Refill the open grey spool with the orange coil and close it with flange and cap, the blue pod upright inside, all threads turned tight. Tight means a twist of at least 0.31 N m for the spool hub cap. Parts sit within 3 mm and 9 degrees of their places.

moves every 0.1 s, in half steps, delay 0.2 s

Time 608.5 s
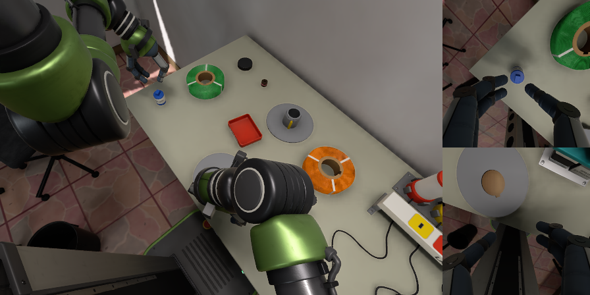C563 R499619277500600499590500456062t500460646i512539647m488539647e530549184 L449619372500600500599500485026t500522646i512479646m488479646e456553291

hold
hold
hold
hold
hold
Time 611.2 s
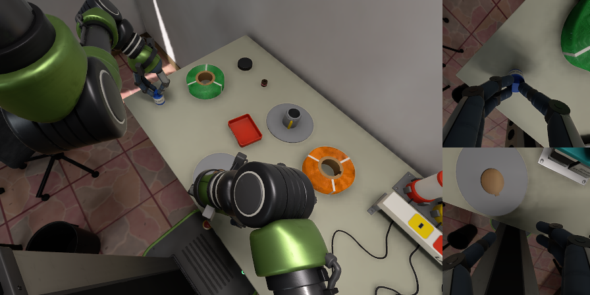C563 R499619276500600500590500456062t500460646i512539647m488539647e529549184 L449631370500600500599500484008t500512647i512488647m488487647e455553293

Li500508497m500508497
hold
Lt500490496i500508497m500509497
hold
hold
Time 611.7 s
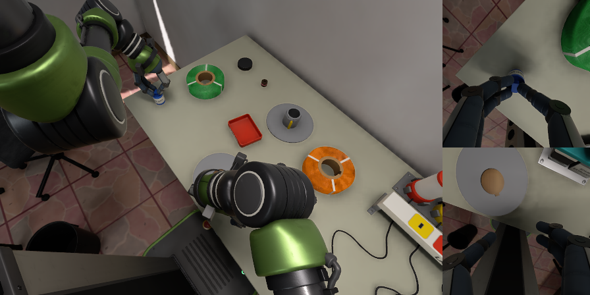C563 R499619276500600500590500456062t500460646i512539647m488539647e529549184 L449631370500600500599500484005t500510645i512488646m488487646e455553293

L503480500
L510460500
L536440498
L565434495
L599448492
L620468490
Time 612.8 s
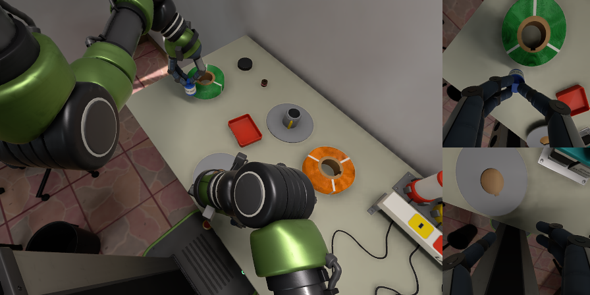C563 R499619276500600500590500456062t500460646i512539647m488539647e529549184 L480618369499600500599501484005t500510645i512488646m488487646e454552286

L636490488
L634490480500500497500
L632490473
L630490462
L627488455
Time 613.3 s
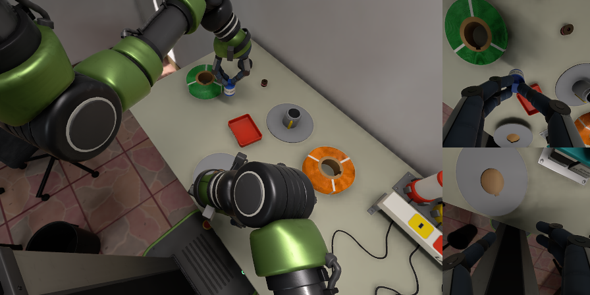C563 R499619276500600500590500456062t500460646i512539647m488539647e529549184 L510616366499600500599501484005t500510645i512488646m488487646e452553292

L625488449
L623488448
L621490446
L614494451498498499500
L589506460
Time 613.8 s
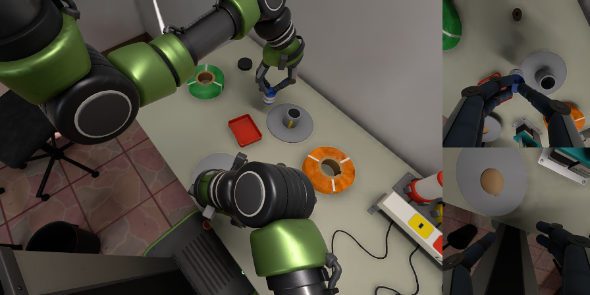C563 R499619276500600500590500456062t500460646i512539647m488539647e529549184 L538614355499600500599501484005t500510645i512488646m488487646e457553298

L561514472
L532514483
L511506491501500498500
hold
hold
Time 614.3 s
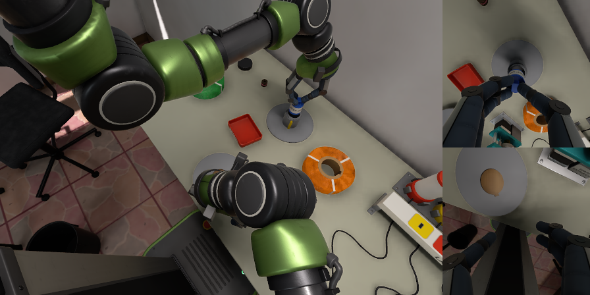C563 R500619276500600500590500456062t500460646i512539647m488539647e529549184 L554616348499600500599501485005t500510645i512488646m488487646e466552303

hold
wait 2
L500500500
L500504503t500491496i500509496
L500508503
L500510503
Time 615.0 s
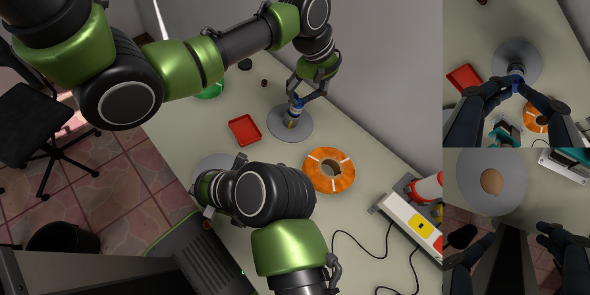C563 R500619276500600500590500456062t500460646i512539647m488539647e529549184 L555616348500600500599500485005t500510645i512488646m488487646e465552303

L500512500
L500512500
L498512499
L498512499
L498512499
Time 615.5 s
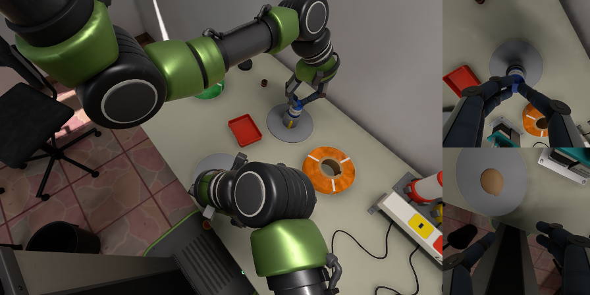C563 R500619276500600500590500456062t500460646i512539647m488539647e529549184 L555619349500600500599500485005t500510645i512488646m488488646e466552304

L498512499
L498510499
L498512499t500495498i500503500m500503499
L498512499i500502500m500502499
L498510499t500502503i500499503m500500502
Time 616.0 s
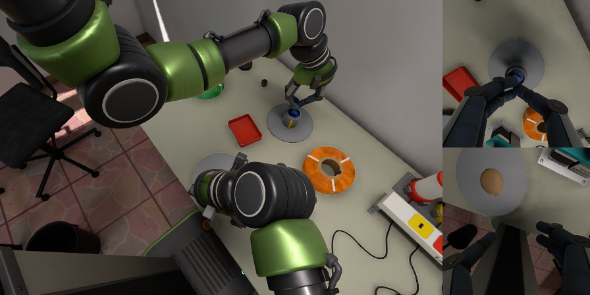C563 R500619276500600500590500456062t500460646i512539647m488539647e529549184 L555622349500600500599500485000t500504642i512494643m488494644e467552304

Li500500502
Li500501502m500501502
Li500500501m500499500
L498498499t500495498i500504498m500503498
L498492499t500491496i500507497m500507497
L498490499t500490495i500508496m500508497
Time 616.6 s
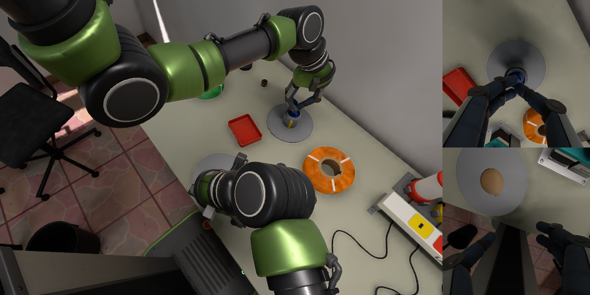C563 R500619276500600500590500456062t500460646i512539647m488539647e529549184 L555623349500600500599500485000t500505645i512494647m488494646e467552304

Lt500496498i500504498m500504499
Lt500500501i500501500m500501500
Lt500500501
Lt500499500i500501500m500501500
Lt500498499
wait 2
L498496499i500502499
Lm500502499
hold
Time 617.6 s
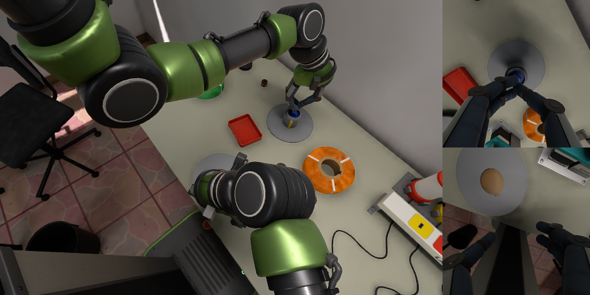C563 R500619276500600500590500456062t500460646i512539647m488539647e529549184 L555622349500600500599500485000t500504645i512495646m488495646e467552304

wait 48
Lt500500499i500500499m500500499
Lt500507500i500494500m500494500
Lt500514501i500489501m500489501
Lt500515501i500488501m500488501
hold
hold
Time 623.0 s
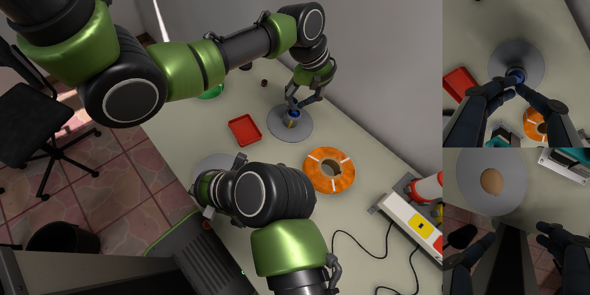C563 R500619276500600500590500456062t500460646i512539647m488539647e529549184 L555622349500600500599500485003t500510645i512490646m488490646e467552304

hold
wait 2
L498496499
L499486494
L503472490
L514466466500504500500
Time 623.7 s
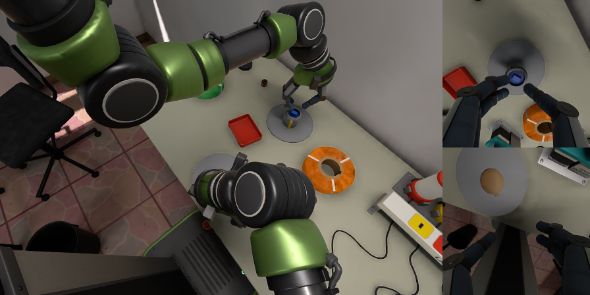C563 R500619276500600500590500456062t500460646i512539647m488539647e529549184 L555622349500600500599500485021t500520645i512482647m488482647e467552304

L529470435500510500500
L541484404500514500500
L550498388500516500500
L552508382500516500500
L553514381498516499500
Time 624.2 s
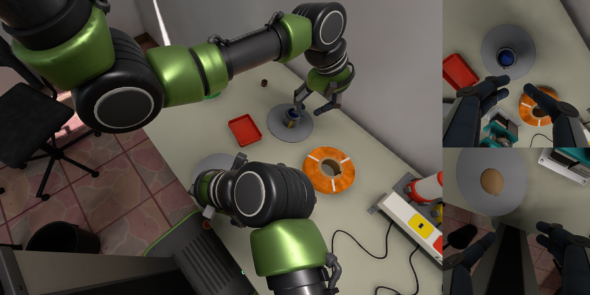C563 R499619276500600500590500456062t500460646i512539647m488539647e529549184 L560616337500600500598500479021t500520645i512482647m488482647e466552302

L550514388498516499500
L543512401498514499500
L534510421498510499500
L523506443498508499500
L513502465
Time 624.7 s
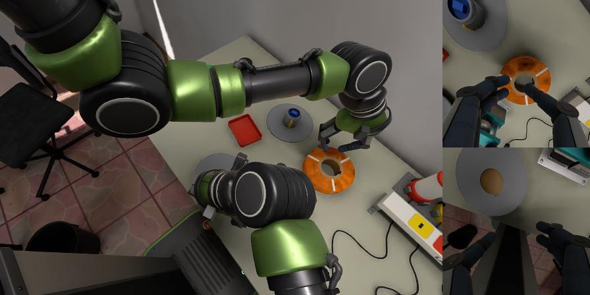C563 R500619276500600500590500456062t500460646i512539647m488539647e529549184 L571619312499600500595501468021t500520645i512482647m488482647e471551300

hold
hold
hold
hold
hold
Lt500501500i500499500m500499500
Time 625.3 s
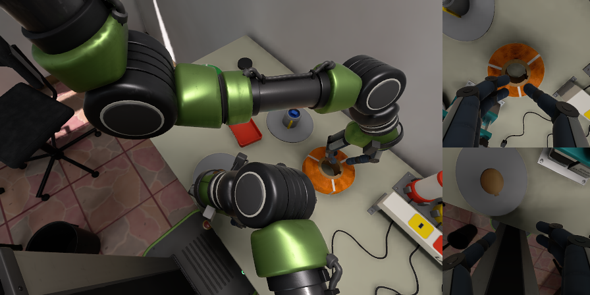C563 R500619276500600500590500456062t500460646i512539647m488539647e529549184 L574620306500600500594500465021t500520645i512482647m488482647e473551299

Lt500515503i500485503m500485503
Lt500543502i500456502m500456502
Lt500566491i500439494m500439494
Lt500564481i500440484m500440484
Lt500543478i500454478m500455479
Lt500521485m500473484
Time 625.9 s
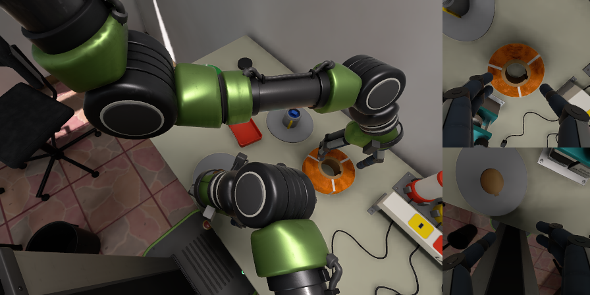C563 R500619276500600500590500456062t500460646i512539647m488539647e529549184 L574620306500600500594500465098t500559648i512444650m488444650e473551299

hold
hold
L500522500t500495504i500506504m500505503
L500548500501500498500t500487509i500513508m500513508
L499572502i500513508m500512507
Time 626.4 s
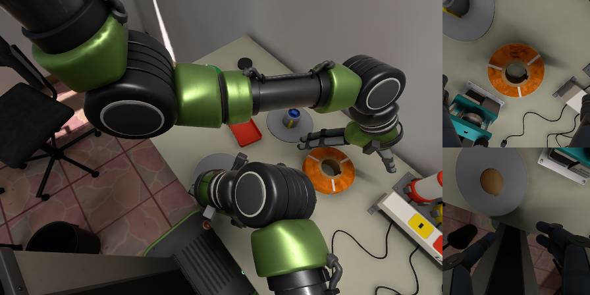C563 R500619276500600500590500456062t500460646i512539647m488539647e529549184 L574620306500600500594500465126t500603627i512400630m488398629e473551299

L499580502t500490507i500511507m500511506
L499568502t500493505m500509506
L497550500t500494504i500504503m500505504
L498526499m500504503
Lt500496502i500503501m500502500
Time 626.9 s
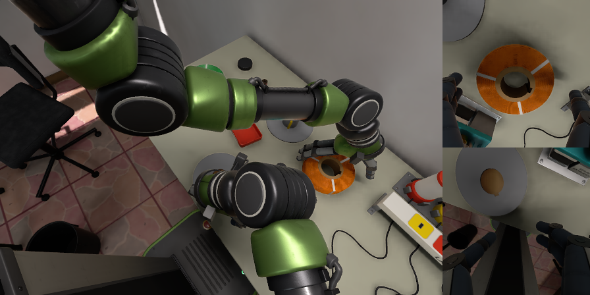C563 R500619276500600500590500456062t500460646i512539647m488539647e529549184 L574633307500600500594500465126t500589637i512414639m488412638e477550299

Lt500499500i500501500m500501500
Lt500497501i500502501m500503501
Lt500494503i500504502m500506503
Lt500500501i500500501m500500501
Lt500500501i500502502m500501502
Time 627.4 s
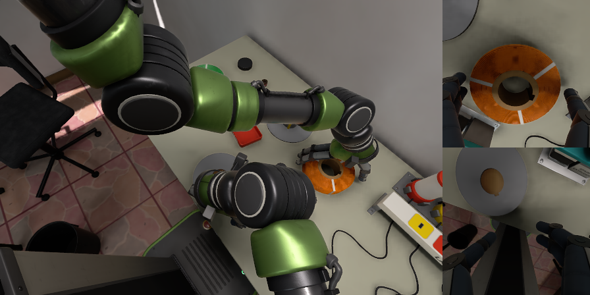C563 R500619276500600500590500456062t500460646i512539647m488539647e529549184 L574638307500600500594500465126t500583640i512418641m488417641e478550300

Lt500499501i500502502m500501501
Lt500496503i500505503m500505503
Lt500495503i500505503m500506503
Lt500495503i500506503
Lt500493502i500506502m500504502
Lt500494501i500506501m500504501
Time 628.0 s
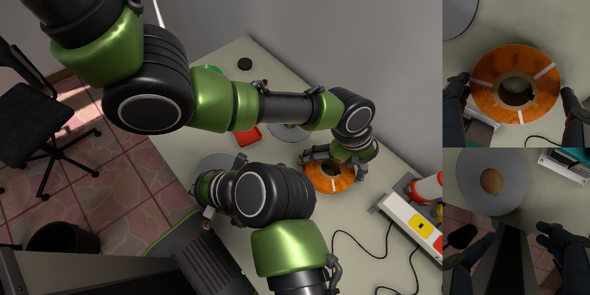C563 R500619276500600500590500456062t500460646i512539647m488539647e529549184 L574638307500600500594500465126t500579644i512423645m488423645e478550300

Lt500499500i500500499m500504501
Lt500501500i500499500m500506500
Lt500485505i500511504m500510504
Lt500467507i500524506m500521506
Lt500455504i500533505m500531506
Lt500457504m500533506
Li500533505
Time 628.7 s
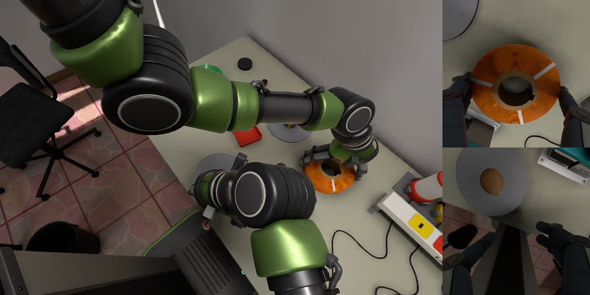C563 R500619276500600500590500456062t500460646i512539647m488539647e529549184 L574638307501600500594499465126t500572646i512429647m488429647e478550300

Lt500460504m500534506
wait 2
L498482499
L499462502502502501500
L494430513502510501500
L486410527500522500500
L472416554500544500500
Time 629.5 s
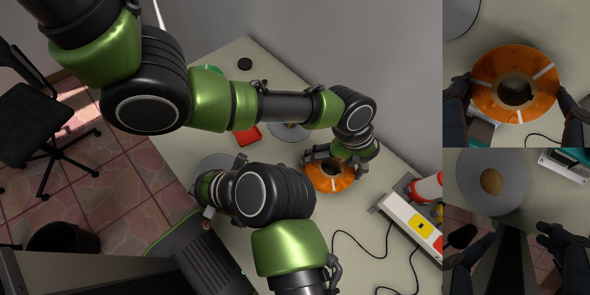C563 R500619276500600500590500456062t500460646i512539647m488539647e529549184 L574636307500600500594500465124t500569646i512429647m488428647e477550299

L460436577500566500500
L454460592500580500500
L453476597500584500500
L452484598499584502500
L452488598499584502500
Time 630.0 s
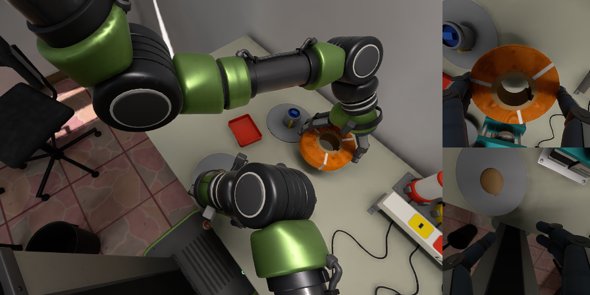C563 R499619276500600500590500456062t500460646i512539647m488539647e529549184 L568620319500600501575500434124t500569646i512429647m488428647e474551302

L451490597499584502500
L452494591499580502500
L462504574500564503500
L473512552500546503500
L485512528502526501500
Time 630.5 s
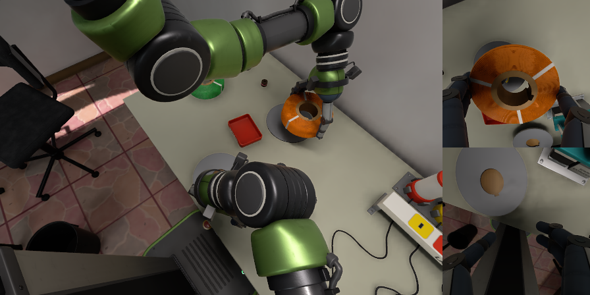C563 R500619276500600500590500456062t500460646i512539647m488539647e529549184 L558618341501600500520500402124t500569646i512429647m488428647e482547313

hold
hold
hold
hold
L500502497
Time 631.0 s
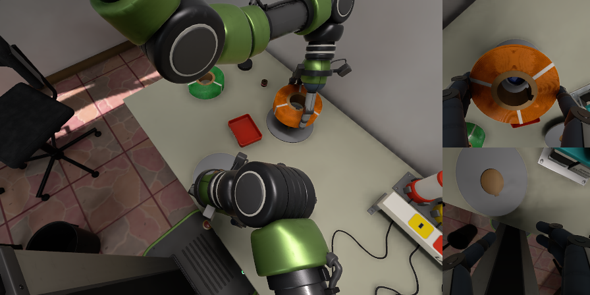C563 R500619276500600500590500456062t500460646i512539647m488539647e529549184 L554621348500600500499500400124t500569646i512429647m488428647e485545317

L501506498499500502500
L502510497499502502500
L504510498
L501510498
L500508500
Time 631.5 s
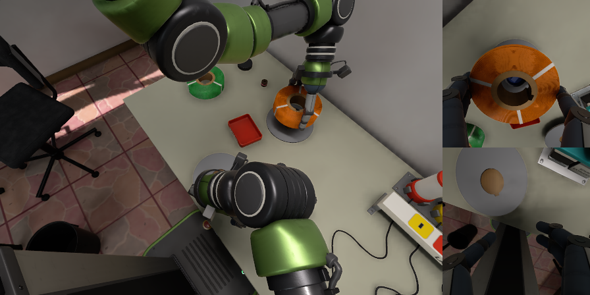C563 R500619276500600500590500456062t500460646i512539647m488539647e529549184 L555622348500600500499500400124t500569646i512429647m488428647e486545318

L498508499
L498510499
L497510498
L498510499
L498510499
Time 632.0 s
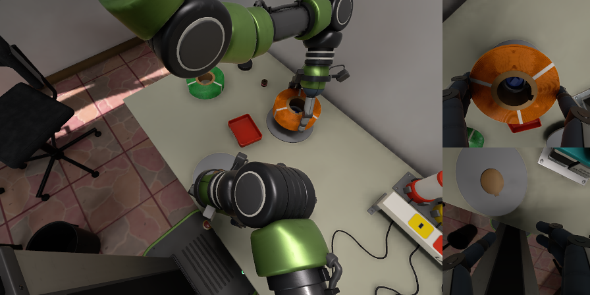C563 R500619276500600500590500456062t500460646i512539647m488539647e529549184 L555625348499600500498500400124t500569646i512429647m488428647e488544319

L498510499
L498510499t500461504i500534506
L498510499
L498508499
L498508499
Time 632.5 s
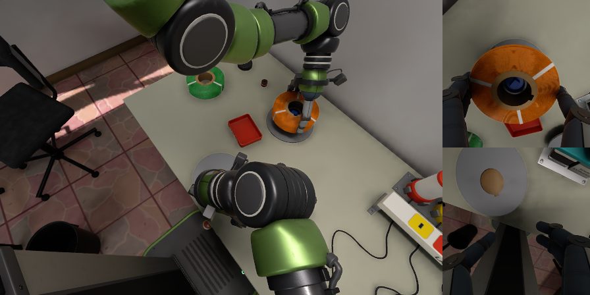C563 R500619276500600500590500456062t500460646i512539647m488539647e529549184 L555628348499600500498500400124t500569646i512429647m488428647e489543319

L500510497
L500510497
L500510497
L498510499
L498510499
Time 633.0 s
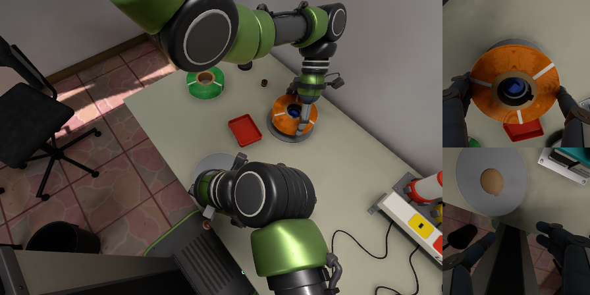C563 R500619276500600500590500456062t500460646i512539647m488539647e529549184 L555631348499600500499500400124t500569646i512429647m488428647e490543320

L498510499
L498508499
L498508499
L498508499
L498510499
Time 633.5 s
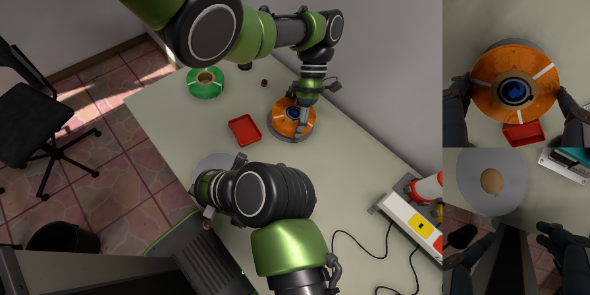C563 R500619276500600500590500456062t500460646i512539647m488539647e529549184 L555634348499600500499500400124t500569646i512429647m488428647e491542321

L498510499
L498510499
hold
hold
L498496499
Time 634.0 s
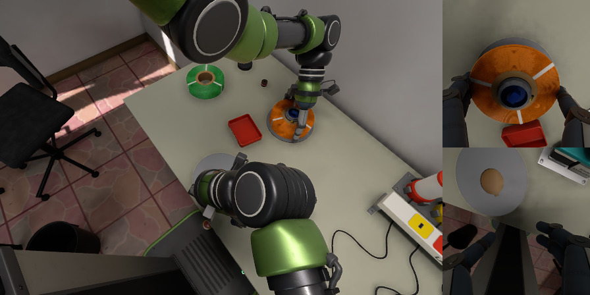C563 R500619276500600500590500456062t500460646i512539647m488539647e529549184 L555637348499600500498500400124t500570646i512429647m488429647e493541322

hold
hold
hold
hold
hold
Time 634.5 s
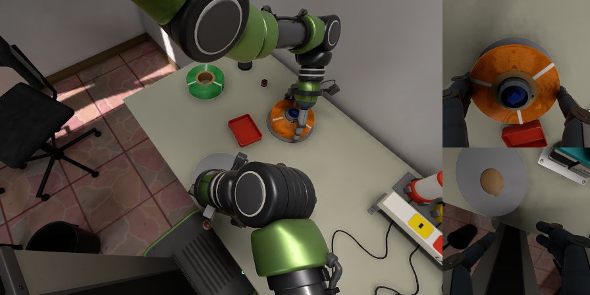C563 R500619276500600500590500456062t500460646i512539647m488539647e529549184 L555637348499600500498500400124t500570646i512429647m488429647e493541322

L498500499t500467505i500530506m500530506
L498498499t500487503i500512503m500512503
Lt500501500i500499500m500499500
Lt500501500i500498500m500498500
Lt500502501i500497500m500497500
Lt500502500i500497499m500497499
Lt500508497i500493496m500493496
Lt500509495
Lt500506497i500496498m500497498
Li500499499
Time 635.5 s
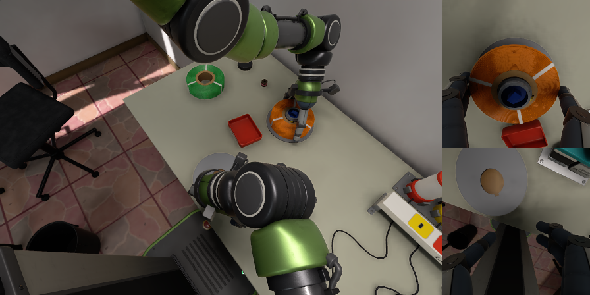C563 R500619276500600500590500456062t500460646i512539647m488539647e529549184 L555637348499600500498500400126t500576645i512423645m488423645e493541322

hold
L497484498
L497468498501500498500
L497450498
L498444499500500497500
L498456499
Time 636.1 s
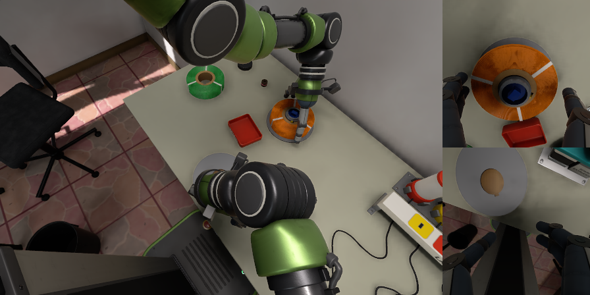C563 R500619276500600500590500456062t500460646i512539647m488539647e529549184 L555635348499600500499500400126t500582642i512420643m488420643e491542321

L498476499
hold
hold
hold
R491516506500498500500 L485488490500490500500t500496502i500501501m500503502
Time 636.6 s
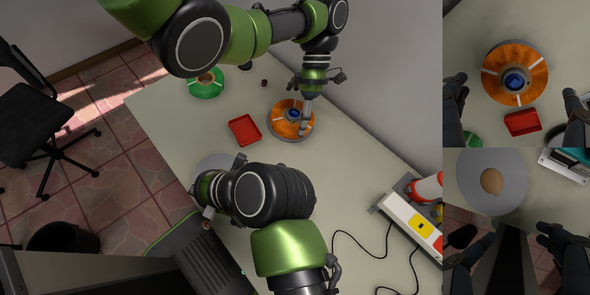C563 R500619276500600500590500456062t500460646i512539647m488539647e529549184 L555627348501600500499500400126t500582642i512420643m488420643e487544319

R481534513500494500500 L463480479500476500500t500488504i500510504m500511504
R472550522500492500500 L433480463500456500500t500487503i500511504m500513503
R469554522500492500500 L409486448500440500500i500510503m500511502
R473546520501494498500 L394494439500428500500t500488500i500511501m500512500
R481532513501494498500 L387498435500424500500t500488500i500512500m500512500
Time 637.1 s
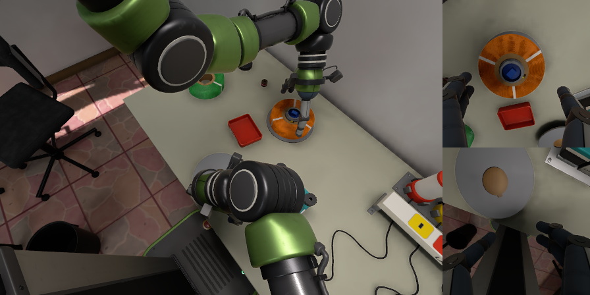C563 R498623278500600500591500458062t500460646i512539647m488539647e529550188 L551625346500600500507500400126t500575645i512425645m488426646e479548313

R488518506 L388500433500422500500t500488500i500511500m500512500
L388500433500422500500t500488500i500511500m500512500
L390502434500422500500t500488500i500512500m500512500
L391506435500426500500t500488500i500512500m500512500
L405518444500436500500t500489500i500511500m500511500
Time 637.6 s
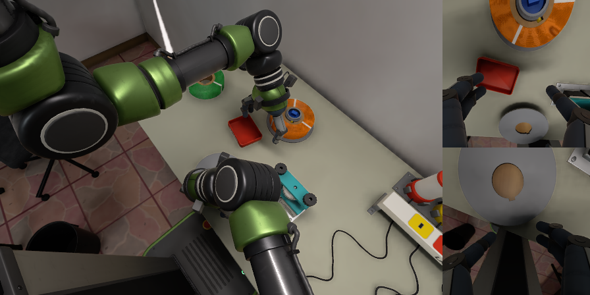C563 R493631281501600500593499462062t500460646i512539647m488539647e529551194 L525624331500600500564500423093t500555646i512443647m488447647e448553291

L425530457501450498500t500495500i500510500m500505500
L454536475501468498500t500496500i500505500m500504500
L478534487500484500500t500499500i500500499m500501500
L493524495t500495500i500502500m500504500
L498512499t500499500m500501500
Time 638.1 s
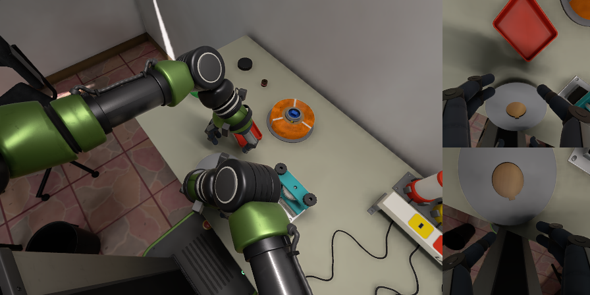C563 R493631281501600500592500462062t500460646i512539647m488539647e529551194 L506628320501600500591499459065t500542646i512459647m488459647e429546272

hold
hold
hold
hold
R501514498499500502500t500496500i500504500m500504500 L503512500t500504500i500496500m500496500
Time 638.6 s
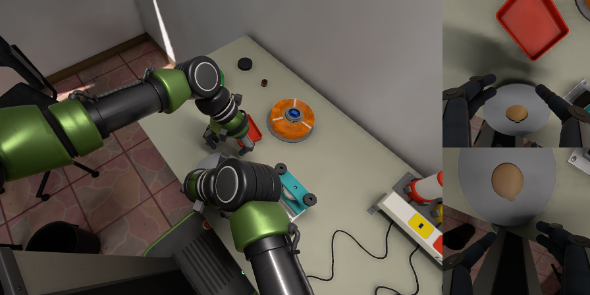C563 R493631281500600500592500462062t500460646i512539647m488539647e529551194 L505631320501600500592499462061t500539646i512461647m488461647e428546272

R503530500 L503526500502500501500t500505500
R502538501 L503536500t500504500
R500536503 L501536498m500498500
R501532506 L499532494
R503526510 L496526488
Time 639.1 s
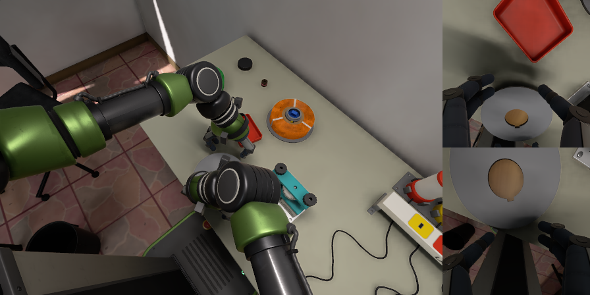C563 R494635281500600499592500462068t500457646i512542647m488542647e529552195 L505635320500600500592500461069t500544646i512458647m488458647e429547274

R504516512 L496516485
R504508512 L496506485
hold
R501500506
hold
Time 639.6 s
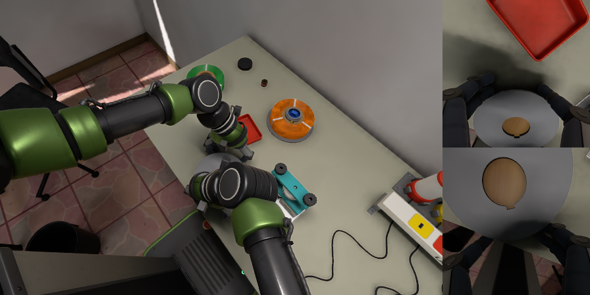C563 R494640283500600499592500462069t500456646i512543647m488542647e527552199 L505640318500600501592500461070t500544646i512457647m488456647e429547275

Lm500502500
Rt500499500
R500496503i500498500 L496498495
R500482503 L496484495
R499462504 L496464495m500503500
R499432504 L496434495
R501408506i500498500 L497412493
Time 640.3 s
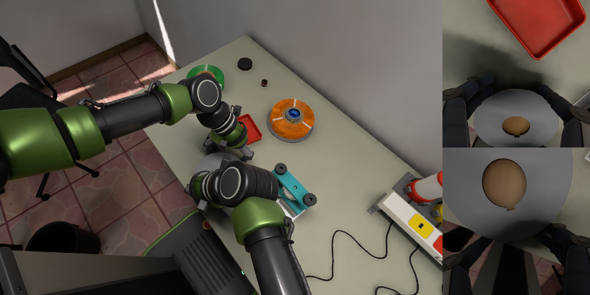C563 R494639283500600499592500462070t500456646i512544647m488542647e528552199 L505639318500600501592500461070t500544646i512457647m488456647e429547274

R507394510 L503396500m500503500
R517392517i500497500 L514394508m500504500
R538406537 L535410527
R558428556500502500500 L555432547
R576456573 L574460562
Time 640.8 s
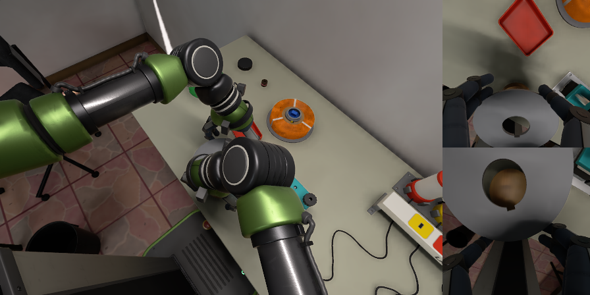C563 R496619285500600500592500462070t500456646i512544647m488543647e528551195 L507619319501600501592500461070t500544646i512457647m488456647e425545271

R584478579 L582480571
R587492581501502498500 L584494572
R587496581 L586496573499502502500m500504500
R587496581i500496500 L585498570
R588496580 L585498570m500505500
